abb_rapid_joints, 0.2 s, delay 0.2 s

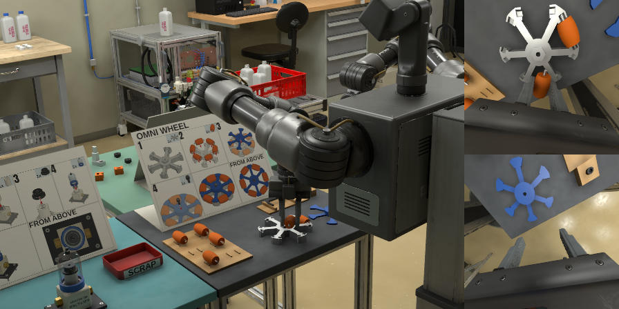R joints 109 37 -113 131 -72 4 -68, 409 -244 952, 0 0 -100, 94 -34 0, 70. L joints 103 1 -114 117 -66 5 -26, 381 55 899, -5 8 -100, -76 -65 -1, 29. Torso joints 733. Base. Camera -805 1187 1697, 73 -58 -34, -64 -77 -5
T_ROB_R: MoveAbsJ [108.6,37.0,-113.0,131.4,-71.7,3.6,-68.2], vmax, fine, tool0;
T_ROB_R: g_MoveTo 70.0;
T_ROB_L: MoveAbsJ [102.6,0.9,-114.2,117.2,-66.0,5.2,-25.8], vmax, fine, tool0;
T_ROB_L: g_MoveTo 28.6;
Set_torso [733.4];
Set_base [0.0,0.0,0.0];

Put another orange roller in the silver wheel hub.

T_ROB_R: MoveAbsJ [108.6,36.9,-113.0,131.4,-71.7,3.6,-68.1], vmax, fine, tool0;
T_ROB_L: MoveAbsJ [101.6,-7.3,-113.8,111.0,-66.2,7.4,-36.1], vmax, fine, tool0;
T_ROB_L: g_MoveTo 20.7;
